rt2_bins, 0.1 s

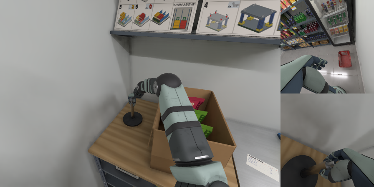R 601 -513 1055, -2 0 -100, 98 -18 -2, 16, tips 12 33 104, 19 64 105, 3 61 105, -11 55 102. L 201 475 1459, 36 5 -93, 83 -47 30, 81, tips 13 10 103, 18 -89 104, 3 -89 105, -11 -90 102. Base. Head -47 33. Camera 115 -66 1575, 57 -61 -54, -73 -68 0

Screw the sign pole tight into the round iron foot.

0 128 128 128 128 128 119 252 128 128 128 128 128 128 128 128 128 128 128 128 128 128 128 128 128 128 0 128 128 128 128 128 128 128 128 128 128 128 128 128 128 128 128 128
